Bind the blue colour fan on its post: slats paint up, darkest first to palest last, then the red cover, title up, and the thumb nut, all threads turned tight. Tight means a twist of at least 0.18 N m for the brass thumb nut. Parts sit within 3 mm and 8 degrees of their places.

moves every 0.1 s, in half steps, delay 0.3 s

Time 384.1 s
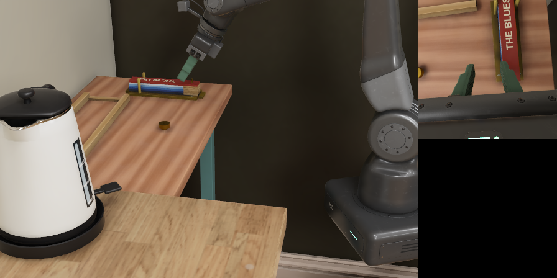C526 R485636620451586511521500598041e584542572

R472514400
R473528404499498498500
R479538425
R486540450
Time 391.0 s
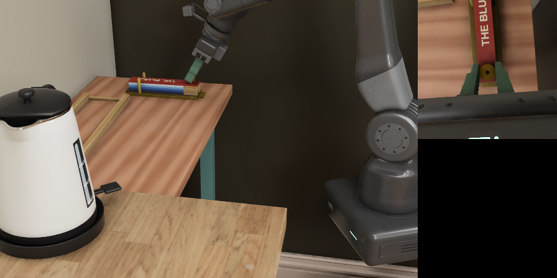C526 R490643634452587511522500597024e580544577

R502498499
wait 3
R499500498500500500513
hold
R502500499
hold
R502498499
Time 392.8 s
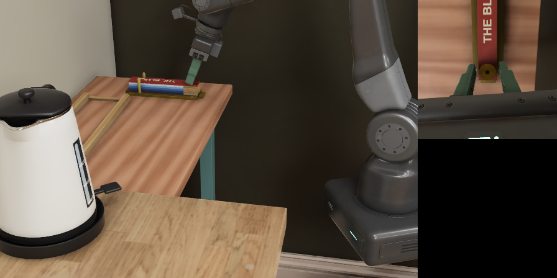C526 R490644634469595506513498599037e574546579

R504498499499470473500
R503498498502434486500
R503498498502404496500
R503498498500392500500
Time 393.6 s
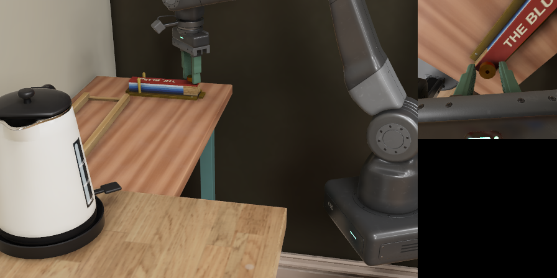C526 R491644633500600500439500580037e562551583

R502498499498390501500
R502498499500392500500
R503498498501392502500
R503498498501392502500
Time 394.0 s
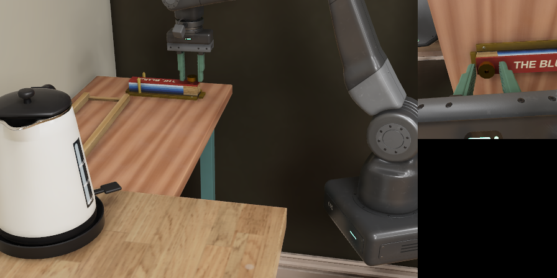C526 R491644633500600499400500508037e561551584

R502498499500408500500
R502498499500450500500
hold
hold
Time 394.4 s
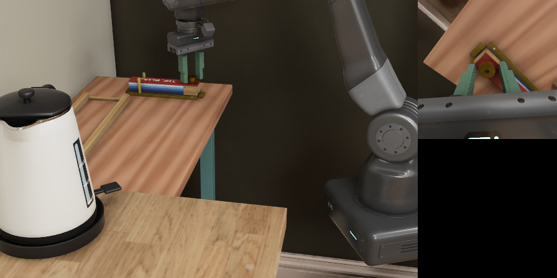C526 R491644633500600500426500432037e562551583

hold
R502500499500500500482
hold
hold
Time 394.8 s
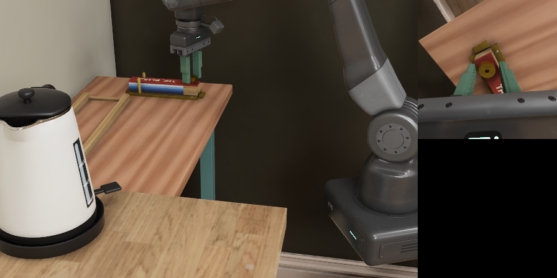C526 R491644633500600500443500418037e562551584

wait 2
R502498499500500500492
R502498499500512500500
R502498499500538500500
R500498497500566500500
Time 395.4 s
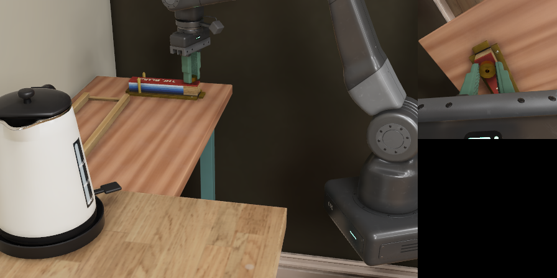C526 R491644633500600500443500418025e561551584

R500498497500588500500
R502498499500602500500
R500498497500608500500
R500498497500610500500
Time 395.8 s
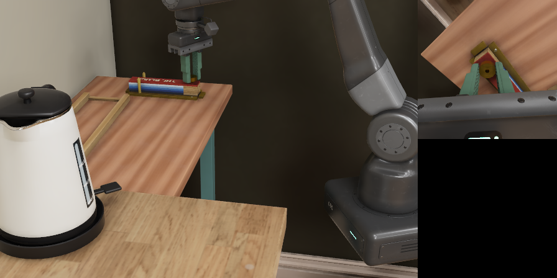C526 R491644633500600500423500437025e561551584

R500498497500610500500
R500498497500608500500
R500498497500608500500
R499498498500610500500
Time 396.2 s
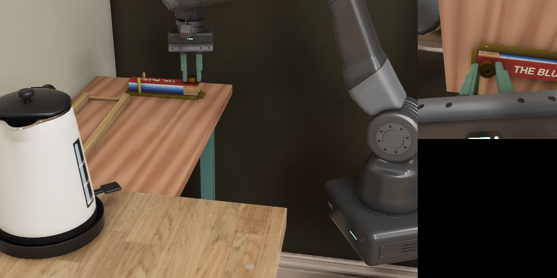C526 R491644634500600500401500512025e562551584

R499498498500610500500
R499500498500608500500
R499500498501608502500
R499500498500610500500
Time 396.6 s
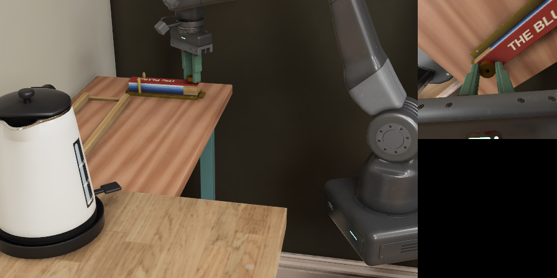C526 R492644633500600500442500582025e562551584

R499500498500610500500
R499500498500608500500
R499500498500608500500
R499500498500610500500
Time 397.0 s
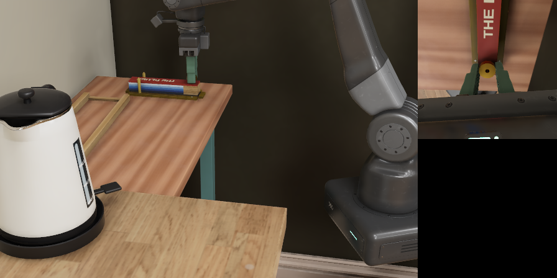C526 R492644633500600500522500598025e562551584

R499500498500610500500
R499498498500608500500
R499498498500608500500
R500500500500610500500
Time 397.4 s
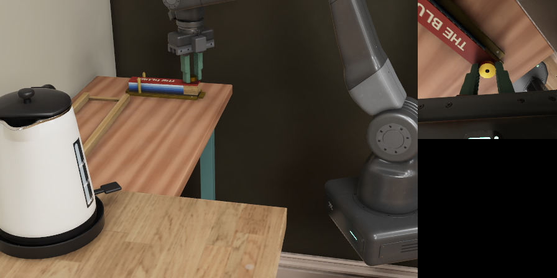C526 R492644633500600500587500549025e562551583

R502500499500610500500
R502500499500608500500
R502498499502608499500
R502498499502610499500
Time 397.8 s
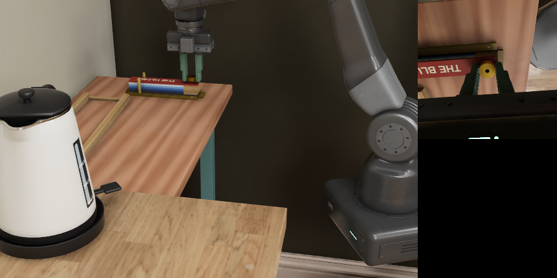C526 R491644633500600500595500469025e561551584

R500498497500610500500
R502498499500602500500
R502498499500586500500
R502498499500562500500
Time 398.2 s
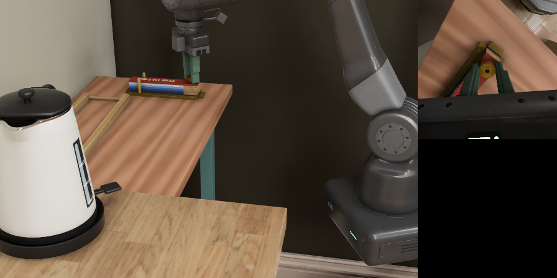C526 R491644633500600500541500409025e561551584

R502498499500532500500
hold
hold
R502498496500498500512
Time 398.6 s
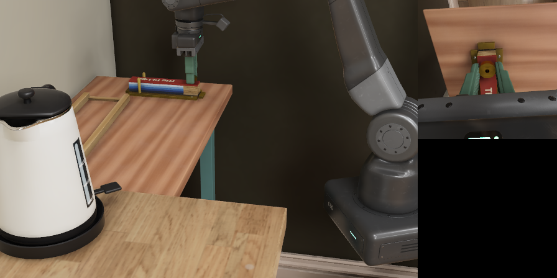C526 R491644633500600499478500403025e561551584

hold
R502498499
hold
hold
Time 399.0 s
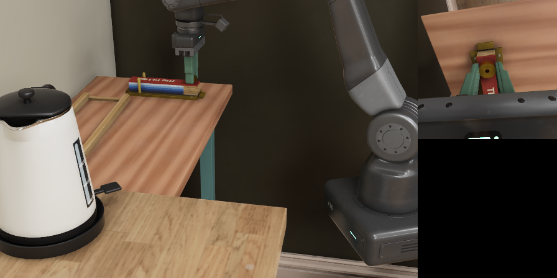C526 R491644633500600499474500403025e561551584

hold
hold
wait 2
R503498498500476500500
R503498498500446500500
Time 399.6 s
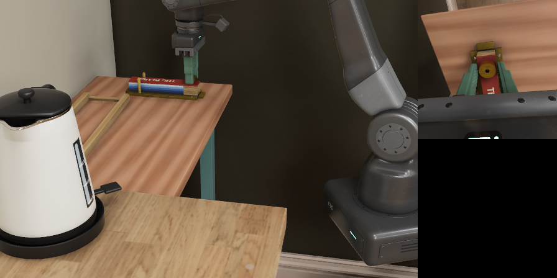C526 R491644633500600499474499403037e561551584

R502498499501420502500
R502498499501402502500
R503498498500394500500
R502498499500392500500
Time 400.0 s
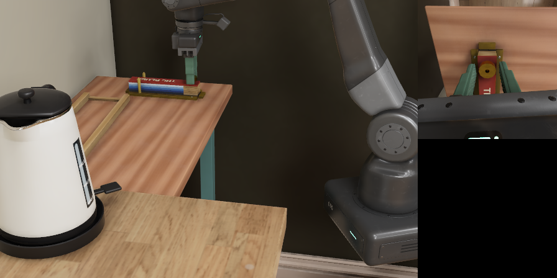C526 R491644633501600499494499400037e561551584

R502498499500392500500
R502498499500390500500
R503498498500390500500
R502498499500392500500
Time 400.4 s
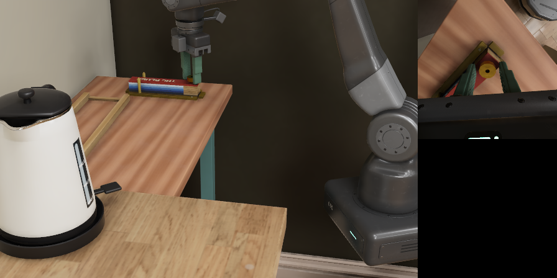C526 R491644633500600500566500425037e561551584

R502498499500392500500
R502500499500390500500
R503498498500390500500
R503498498500392500500
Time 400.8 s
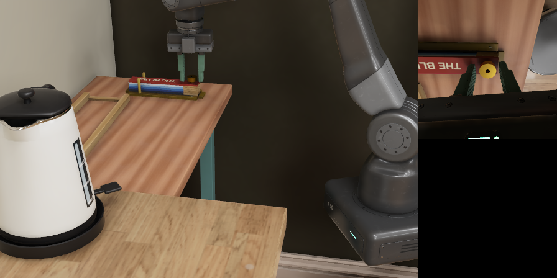C526 R491644633500600500600500499037e562551583

R502498499500392500500
R502498499500392500500
R502498499500392500500
R502498499500390500500
